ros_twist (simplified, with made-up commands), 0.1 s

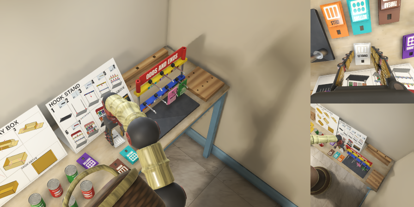R 681 -85 41, 0 0 -100, -13 99 0, 61. Base. Camera -220 281 1481, 53 -35 -78, -54 -84 1

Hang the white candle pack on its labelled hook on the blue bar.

twist: {linear: {x: 0.001, y: -0.006, z: -0.033}, angular: {x: 0.00, y: 0.00, z: 0.00}}
gripper: {position: 0.061}
cmd_vel: {linear: {x: 0.000, y: 0.000}, angular: {z: 0.00}}
